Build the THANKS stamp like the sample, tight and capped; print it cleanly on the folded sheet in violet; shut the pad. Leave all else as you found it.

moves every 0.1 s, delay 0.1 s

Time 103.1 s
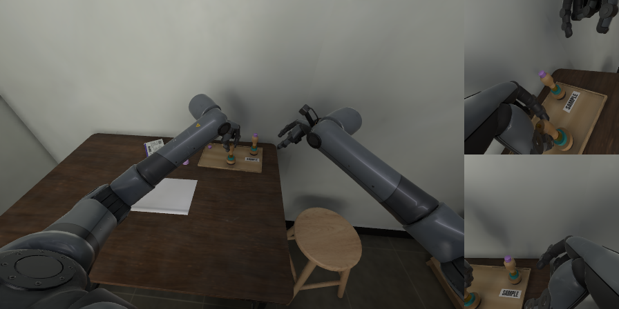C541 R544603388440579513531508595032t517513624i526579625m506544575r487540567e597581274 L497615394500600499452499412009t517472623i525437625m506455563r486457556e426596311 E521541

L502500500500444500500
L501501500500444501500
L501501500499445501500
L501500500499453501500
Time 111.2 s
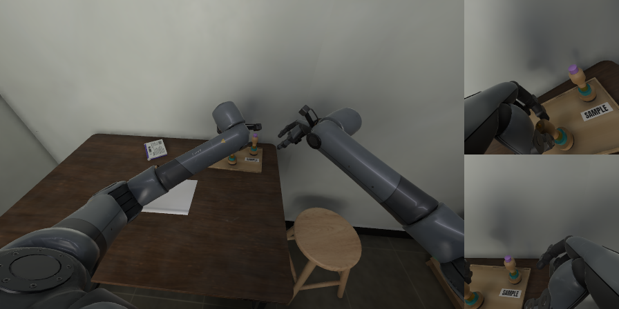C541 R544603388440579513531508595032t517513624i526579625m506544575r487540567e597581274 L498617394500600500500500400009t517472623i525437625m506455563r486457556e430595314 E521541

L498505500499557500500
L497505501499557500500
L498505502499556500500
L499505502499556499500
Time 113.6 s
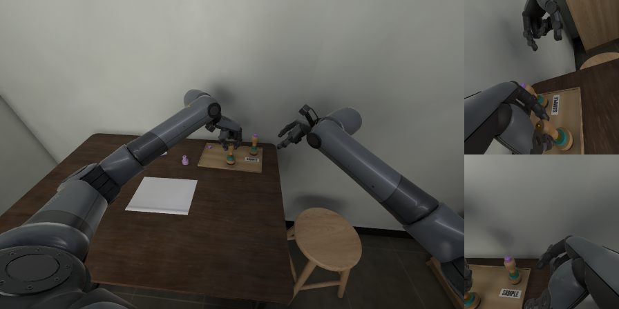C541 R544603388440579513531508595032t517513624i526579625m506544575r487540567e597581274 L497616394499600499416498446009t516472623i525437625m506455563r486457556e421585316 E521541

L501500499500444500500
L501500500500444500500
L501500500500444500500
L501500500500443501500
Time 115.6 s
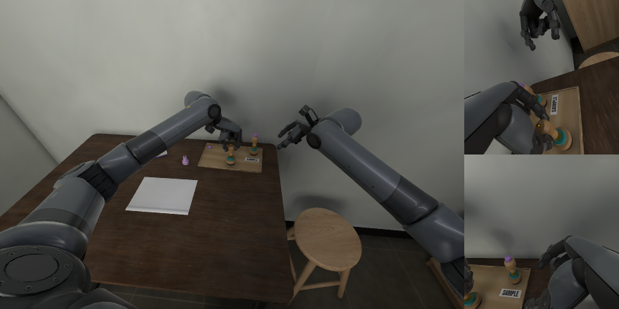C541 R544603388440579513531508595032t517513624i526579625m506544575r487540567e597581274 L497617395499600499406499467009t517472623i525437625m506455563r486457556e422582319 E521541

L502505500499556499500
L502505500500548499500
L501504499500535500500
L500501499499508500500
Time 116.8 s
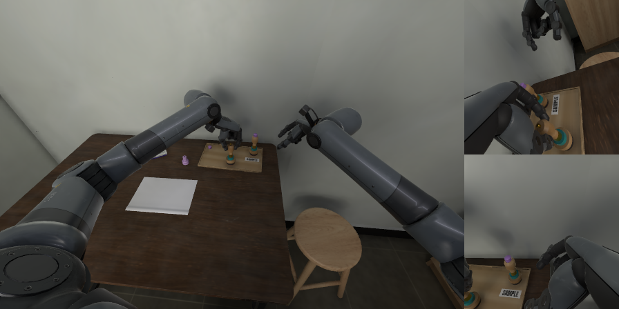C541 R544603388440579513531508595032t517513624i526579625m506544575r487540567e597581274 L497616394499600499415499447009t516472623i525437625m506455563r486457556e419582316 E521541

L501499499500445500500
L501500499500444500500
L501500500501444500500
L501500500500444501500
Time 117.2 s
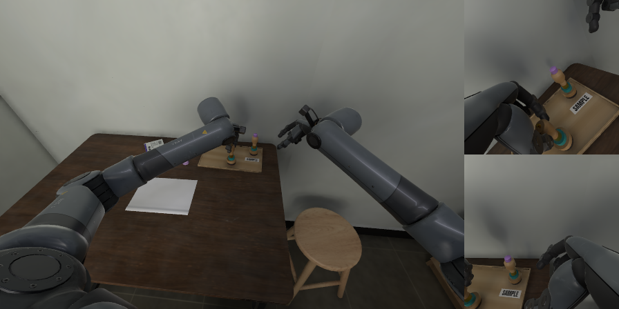C541 R544603388440579513531508595032t517513624i526579625m506544575r487540567e597581274 L497616394501600499479499402009t516472623i525437625m506455563r486457556e422588315 E521541

L501500500500445501500
L501500500500452501500e545500511
L501500499499462501500
L500500499499477501500
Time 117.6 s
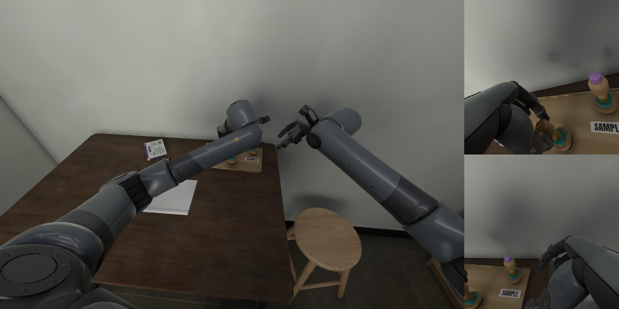C541 R544604388440579513531508595032t517513624i526579625m506544575r487540567e597581274 L498616394501600500554500416009t516472623i525437625m506455563r486457556e440591319 E521541

hold
L499500500500499501500
hold
hold
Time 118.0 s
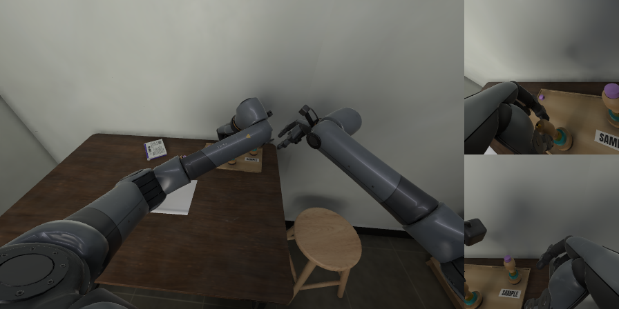C541 R544603388440579513531508595032t517513624i526579625m506544575r487540567e597581274 L498616394500600500570500428009t516472623i525437625m506455563r486457556e446591320 E521541

L500503500500514500500
L500506500500529500500
L499505499500542500500
L498504499499551500500e451496489
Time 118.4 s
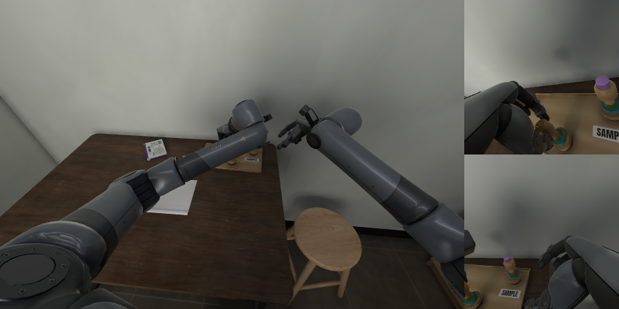C541 R544604388440579513531508595032t517513624i526579625m506544575r487540567e596581274 L498617394500600500554501416009t516472623i525437625m506455563r486457556e440591319 E521541

L498504500499556500500e451491489
L499504500499556499500e459488490
L499504500499556499500
L499504500500556499500
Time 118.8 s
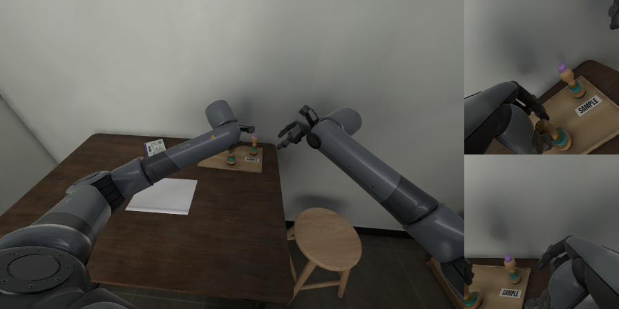C541 R544603388440579513531508595032t517513624i526579625m506544575r487540567e597581274 L498617394500600499479499402009t516472623i525437625m506455563r486457556e423588315 E521541

L499504501500556499500
L499504502500554500500
L499504502499553500500
L500504501499553499500
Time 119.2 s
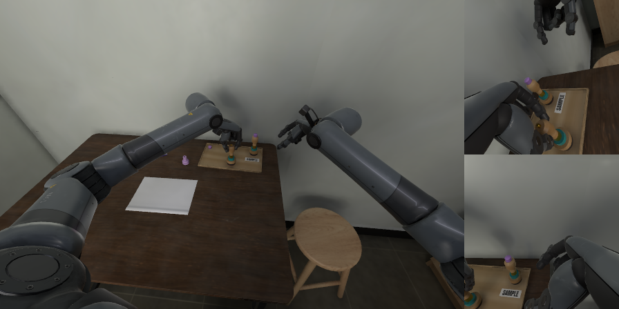C541 R544603388440579513531508595032t517513624i526579625m506544575r487540567e597581274 L498617394499600500415499448009t516472623i525437625m506455563r486457556e419581317 E521541

L501505501499554499500
L501505501499555500500
L501505500499549500500
L502505500499540500500
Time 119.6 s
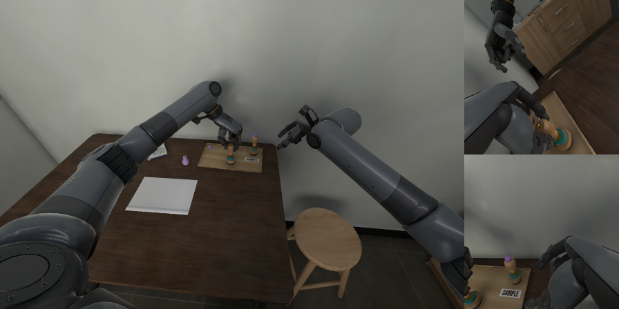C541 R544603388440579513531508595032t517513624i526579625m506544575r487540567e597581274 L498617395499600500403499523009t517472623i525437625m506455563r486457556e436574326 E521541

L501505499499525500500
hold
hold
L499505499500501500500
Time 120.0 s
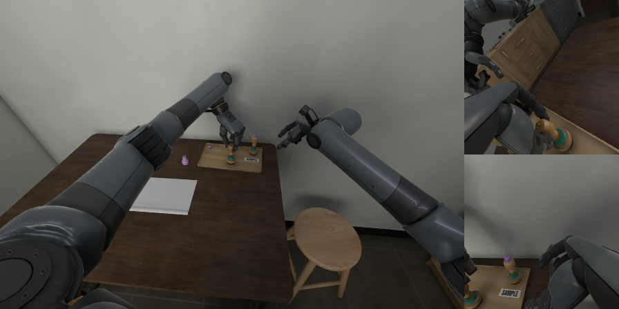C541 R544603388440579513531508595032t517513624i526579625m506544575r487540567e596581274 L498616395500600499419500558009t516472623i525437625m506455563r486457556e452566330 E521541

hold
hold
R494506502500500501500t500499500i500501500 L499501500499488501500
R486512503500499502500 L498498500499474501500
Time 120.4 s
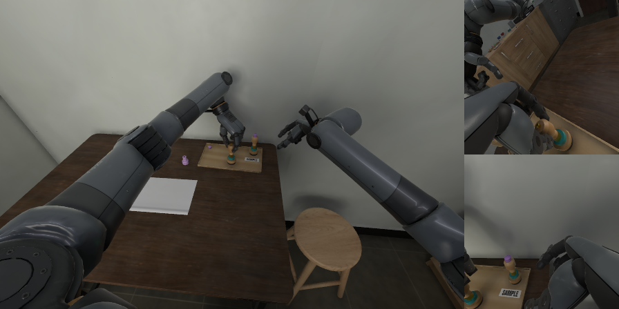C541 R544603388440579513531508595032t517513624i526579625m506544575r487540567e597581274 L498617395500600500419500559009t516472623i525437625m506455563r486457556e452567330 E521541

R477518504500499504500 L497498500500461500500
R472521505500499505500 L498498499500453499500
R468526505501499506500 L500498498500450499500e447516478
R466529506501499506500 L501498498500449499500
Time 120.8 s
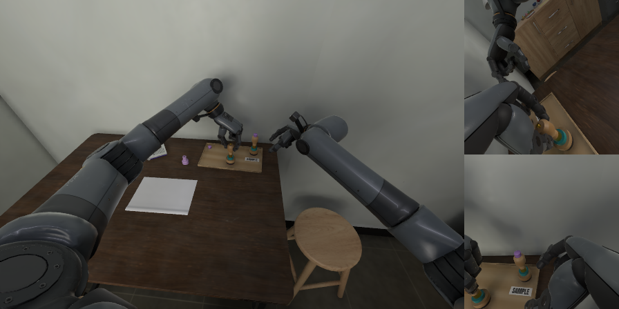C541 R536610389435575512529510595033t517513624i527580625m506544575r487540567e592585275 L497616395499600499401499511009t516472623i525437625m506455563r486457556e432576324 E521541

R466530507501498506500 L501499498500450499500
R465529507501498506500 L501500498500451499500
R468526505500499504500 L500499498501458499500
R472522503500500502500 L501500499501467499500
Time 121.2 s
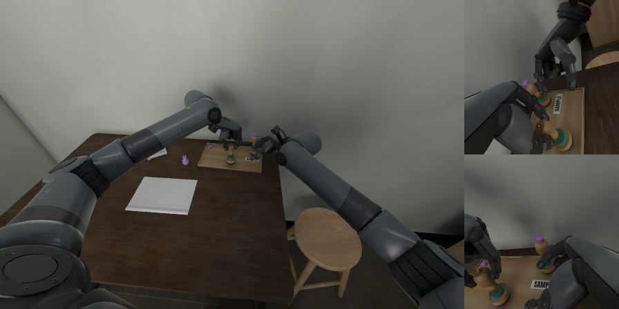C541 R520622392429569511526512596033t517513624i527580625m506544575r487540567e581590278 L497616394499600499419499441009t516472623i525437625m506455563r486457556e417579316 E521541

R479516503 L501501500500481500500
R485511502 L501503500
R493506501 L499503500
R498502500
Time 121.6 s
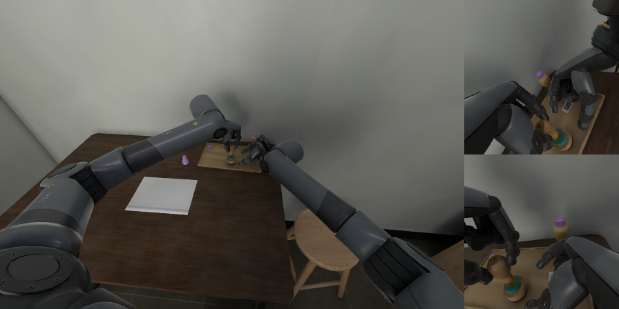C541 R510630393427568510525512596033t517513624i527580625m506544575r487540567e572592280 L498616394500600499441499419009t516472623i525437625m506455563r486457556e416581315 E521541

hold
L500501500
R499500500
R493502500
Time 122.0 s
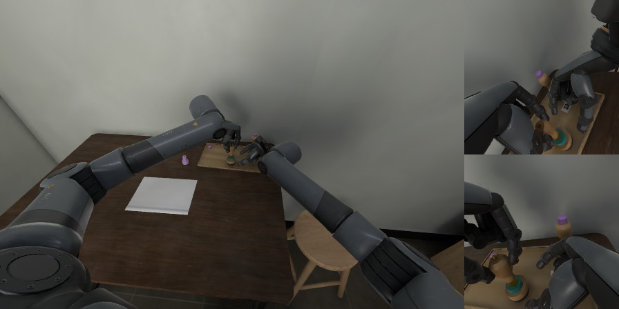C541 R510630393427568511525512596033t517513624i527580625m506544575r487540567e572592280 L497616394500600499441499419009t516472623i525437625m506455563r486457556e416581315 E521541

R486503501
R482504501e489497504
R483504502
R487503502
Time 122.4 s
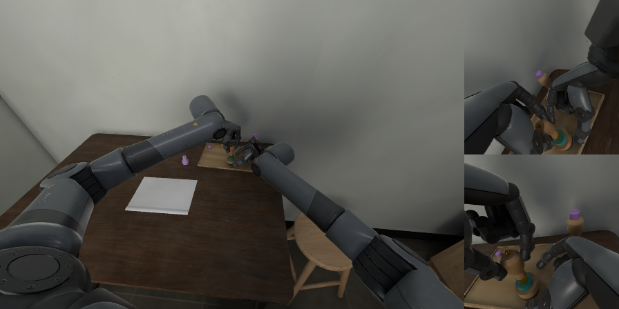C541 R504632394427568511525512596033t517513624i527580625m506544575r487540567e569592281 L497617394500600499441499419009t516472623i525437625m506455563r486457556e416581315 E521541

R490502501
hold
R498501500
hold
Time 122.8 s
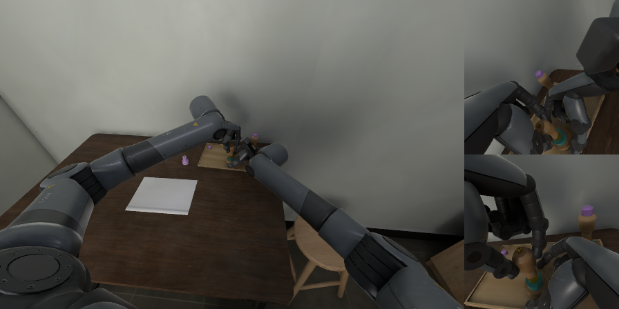C541 R501633394428568511525512596033t517513624i527580625m506544575r487540567e565592282 L498617394500600499441499419009t516472623i525437625m506455563r486457556e416581315 E521541

hold
Rt500503500i500497500
Rt500505500i500495500
Rt500505500
Rt500504500i500495500
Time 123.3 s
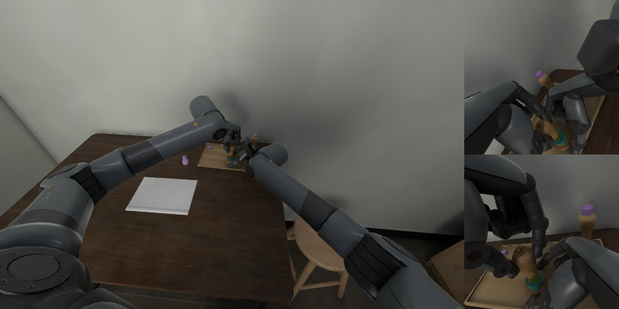C541 R500633394428568511525512596028t517516624i526576625m506544575r487540567e565592282 L497617394500600499441499419009t516472623i525437625m506455563r486457556e416581315 E521541

Rt500504500i500495500
Rt500504500i500495500
Rt500504500i500495500
Rt500504500i500495500
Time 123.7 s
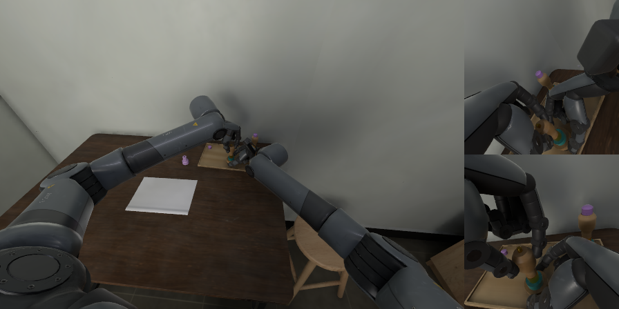C541 R500633394428568511525512596021t517520624i526571625m506544575r487540567e565592282 L497617394500600499441499419009t516472623i525437625m506455563r486457556e416581315 E521541

Rt500499500i500497500
Rt500508498i499492498m500500499r500500499
Rt501516496i499485495m500500497r500500497
R500500500t502523494i498479493
Rm500500497r500500497
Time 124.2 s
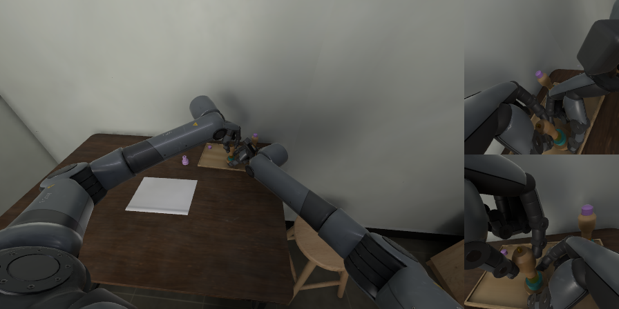C541 R500633394427568511525512596018t517522623i525568625m506544574r487540566e565592282 L497617394500600499441499419009t516472623i525437625m506455563r486457556e416581315 E521541

Rt502522495i498479493m500500497r500500497
Rm500500497r500500497
Rt503522494m500500497r500500497
hold
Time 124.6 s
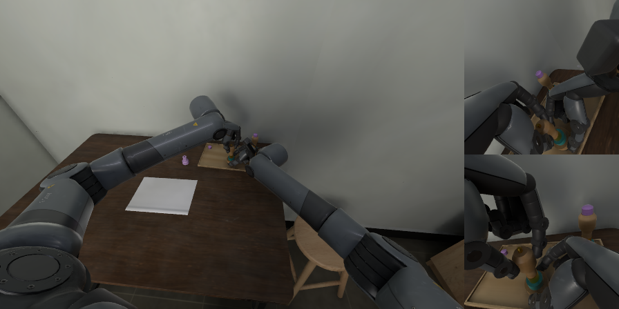C541 R500633394428568511525512596016t516523623i525568625m506544570r487540562e565592282 L497617394500600499441499419009t517472623i525437625m506455563r486457556e416581315 E521541

Ri498478492m500500497r500501497 Lt507467487i498531485
L500501501t507466486i497532484
Rm500500497r500501498 L500502501500501500500
L500502501500508500500t507466485
Rt504521494m500501498r500501499 L500502501500517500500
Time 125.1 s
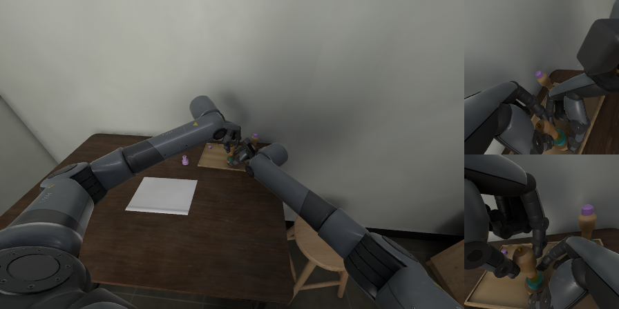C541 R500633394428568511526512596016t516523623i525568625m506544565r487541558e565592282 L498617394500600499440500420009t517472623i525437625m506455563r486457556e416581315 E521541

L500502501500526500500
L500502501500532500500
L500502501500534500500
L500502501500535500500
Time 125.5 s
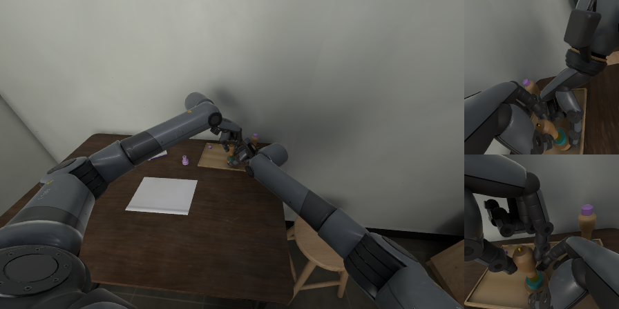C541 R501633394428568511526512596017t517523623i525568625m506545564r487542557e565592282 L498617394500600499414500449009t517472623i525437625m506455563r486457556e417579317 E521541

L500502501500535500500
R501500500500500500500 L500502501500535500500
L500502501500535500500
L500502501499535500500
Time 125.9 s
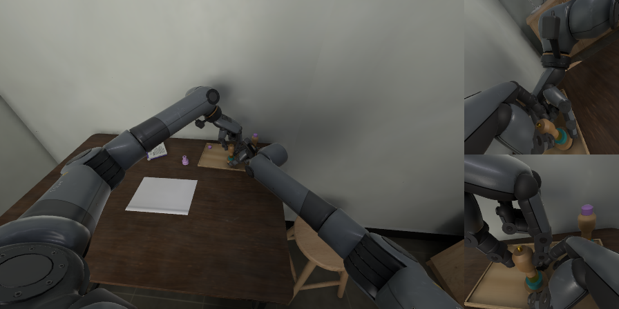C541 R500633394428568511526512596017t517523623i525568625m506545564r487542557e565592282 L498617395500600500400500497009t519471623i525437625m506455563r486457556e425576322 E521541

L500502500499535500500
L501503500500534501500t503466486i497533483
L501503500501530501500
L500503501500524501500
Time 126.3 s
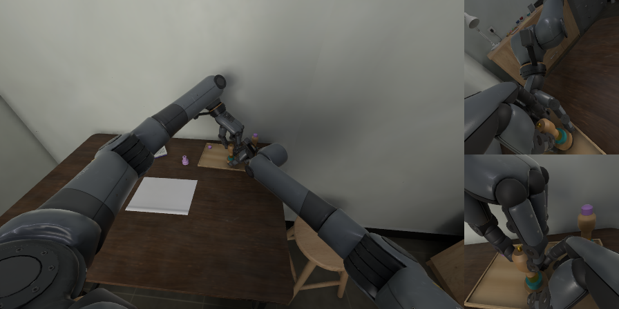C541 R501633394428568511526512596017t518523623i525568625m506545564r487542557e565592282 L498617395500600499410501544009t519471623i525437625m506455563r486457556e441571328 E521541

L499503501500514501500
hold
hold
R500500500500500500500 L500500500500500500500
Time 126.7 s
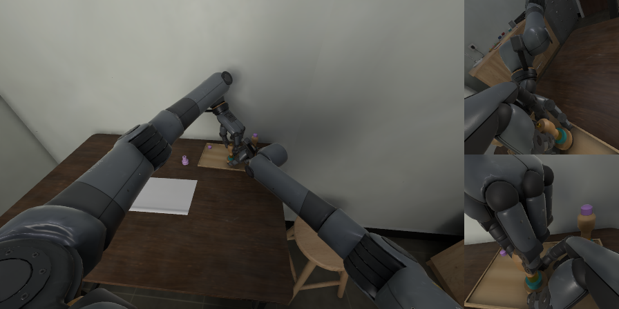C541 R500633394428568511526512596017t518523623i525568625m506545564r487542557e565592282 L498616395500600499419500558009t519471623i525437625m506455563r486457556e452566330 E521541

hold
R500500500
Rt500522494r500501499
hold
Rt501516497i499485496
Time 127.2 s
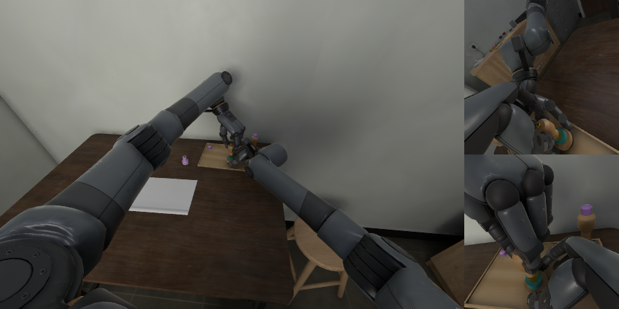C541 R500633394428568512527512596017t518522623i525568625m506545564r486542557e565592282 L498616394500600499418501558009t519472623i525437625m506455563r486457556e452566330 E521541

Rt501505499i500495499r500499501
Rt501499500i500501500
Rt500499500i500501500 Lt502466486
Rt500499500i500501500
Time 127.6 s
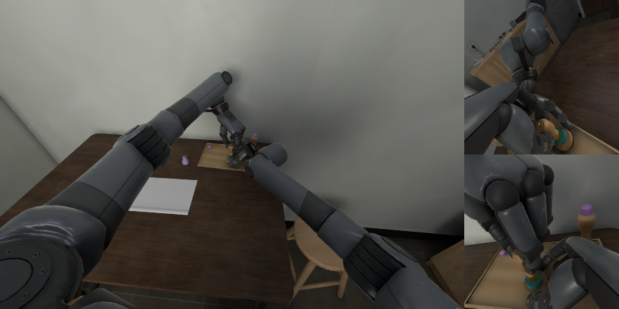C541 R500633394428568512527512596020t518521624i526569625m506545564r487542557e565592282 L498616395500600499418501558009t517471623i525437625m506455563r486457556e452566330 E521541

Rt500498500i500501500
Rt500495500i501506500m500499502r500500502 Lt509468486
Rt499492500i501510500m500500506r500499505
Rt499494500i501510500m500499507r500499505 Lt511468487
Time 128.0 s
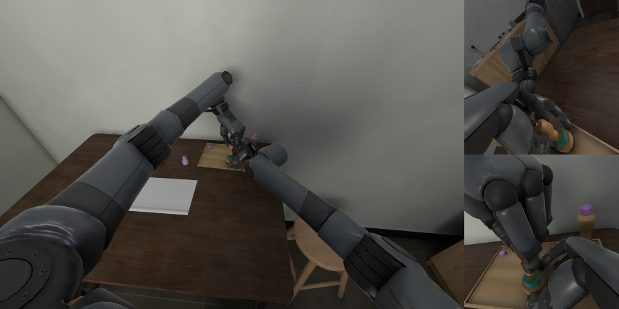C541 R501633394428568511526512596024t518518624i526573625m506545564r487542558e565592281 L498616394499600499419500558007t511470622i525437625m506455563r486457556e452566330 E521541

Ri501505500m500499507r500499506
Ri500500499m500500505r500499505 L500500500
Ri500498500
Lt512468487
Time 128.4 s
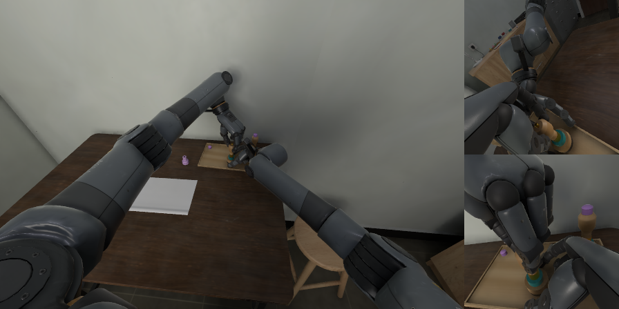C541 R500633394428568511526512596033t517513624i527581625m506543573r487540565e565592281 L498616394500600499419500558008t512470622i525437625m506455563r486457556e452566330 E521541

Rm500500501
hold
hold
R501500500
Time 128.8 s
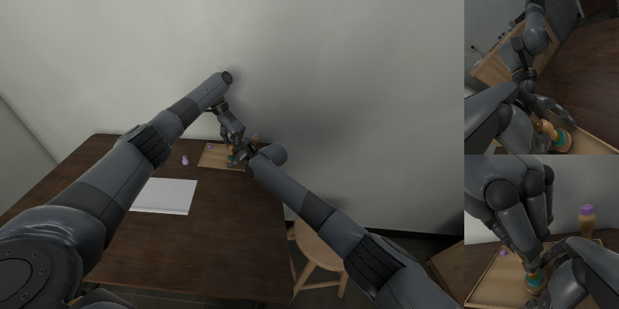C541 R500633394428568511526512596033t517512624i527580625m506544574r487540566e565592281 L498616394500600499419500558008t513471623i525437625m506455563r486457556e452566330 E521541

R504499499
R508498499
R510497499 L500500500t511467486
R511497498
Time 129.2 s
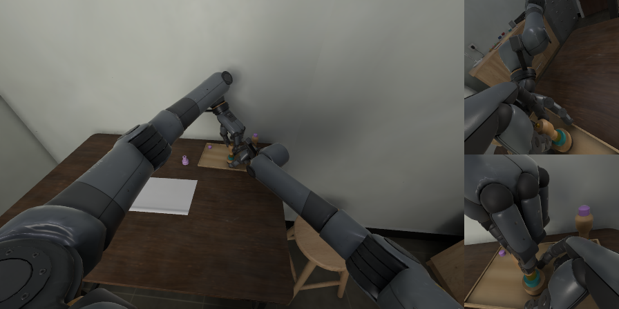C541 R502633394428568511526512596033t517512624i527580625m506544575r487540566e566592281 L498616394500600499419500558008t514471623i525437625m506455563r486457556e452566330 E521541

R513497498
R516496498
R517496498
R514496498
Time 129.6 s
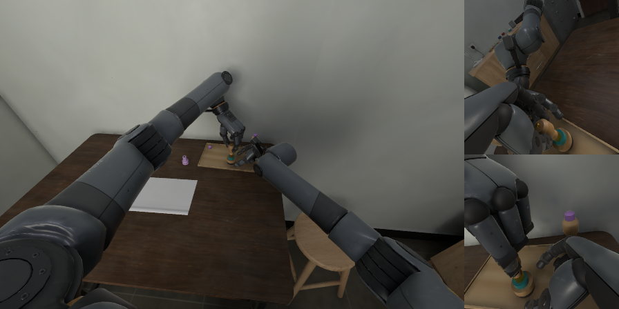C541 R508631393428568511526512596033t517512624i527580625m506544575r487540566e571593280 L498616395500600499419500558008t515471623i525437625m506455563r486457556e452566330 E521541

R508497499
hold
R500500500
hold
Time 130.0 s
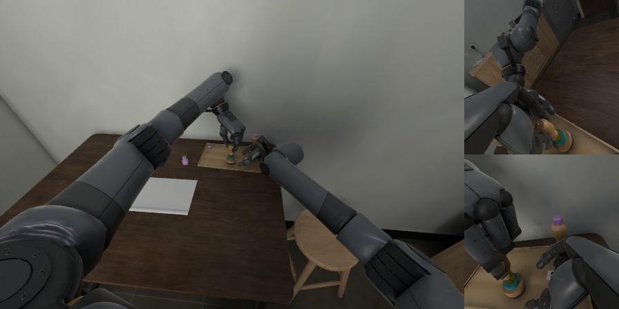C541 R512630393428568511526512596033t517512624i527580625m506544575r487540566e574593279 L498616395500600499419500558008t515471623i525437625m506455563r486457556e452566330 E521541

Lt508476492i498525490
Lt502493499i499508498
Lt500501500i500499500
Lt499501500i500499500
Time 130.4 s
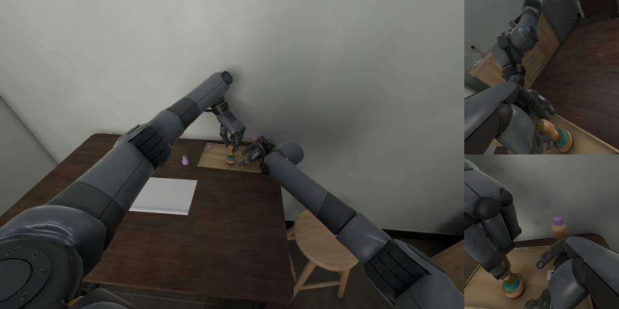C541 R512630393428568511526512596033t517512624i527580625m506544575r487540566e574593279 L498616395500600499419500558010t516473624i525436625m506455563r486457556e452566330 E521541

Lt500501499i500498499
Lt500501500i500498500
Lt501506500i501494500m500501502r500501502
Lt501506500i500493500m500500506r500502506
Lt501504500i500496500m500500506r500503507
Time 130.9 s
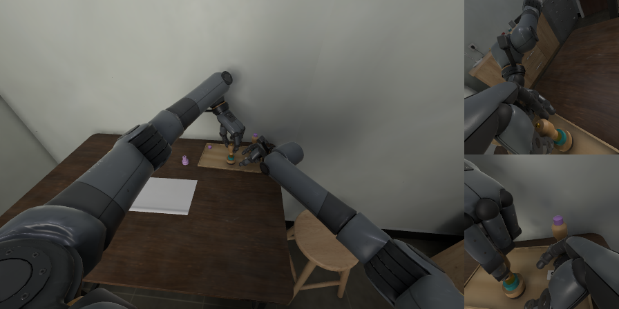C541 R512630393428568511526512596033t517512624i527580625m506544575r487540566e573593279 L498616395500600499419500558015t515475623i525432625m506455564r486457557e452566330 E521541

Lt501501500m500500506r500502506
Lm500500505r500501504
Lm500501505r500500503
L500497500
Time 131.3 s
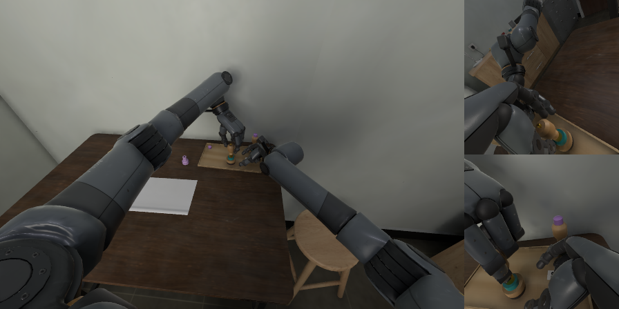C541 R512630393428568511526512596033t517512624i527580625m506544575r487540566e573593279 L498616395500600499419500558021t516479623i526428625m506456571r487460565e452566330 E521541

L500487500m500500502
L500477500
L500474500
L500478500
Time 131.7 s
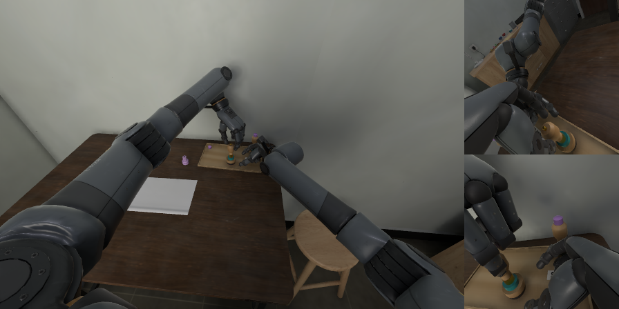C541 R512630393428568511526512596033t517512624i527580625m506544575r487540566e574593279 L498611395500600499419500558021t517479623i526428625m506456575r487460566e451564330 E521541

L500487499
hold
hold
hold
